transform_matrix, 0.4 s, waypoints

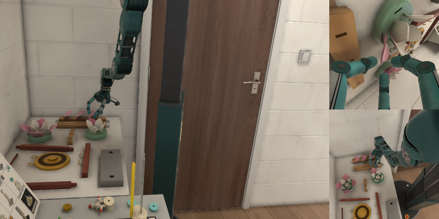R 322 -188 93, 22 74 -63, 16 61 78, 28, tips 0 -22 152, 19 11 152, -19 11 152. Base. Camera -198 1366 699, 8 -94 -33, -99 -11 7
matrix: -0.963 0.163 0.215 0.322 0.270 0.610 0.745 -0.188 -0.010 0.775 -0.631 0.093; gripper: 0.028; thumb: 0.000 -0.022 0.152; index: 0.019 0.011 0.152; middle: -0.019 0.011 0.152
base: 0.000 0.000 0.000

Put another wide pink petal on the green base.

matrix: -0.645 0.470 0.603 0.321 0.764 0.404 0.503 -0.233 -0.007 0.785 -0.620 0.092; thumb: 0.000 -0.023 0.152; middle: -0.019 0.012 0.152
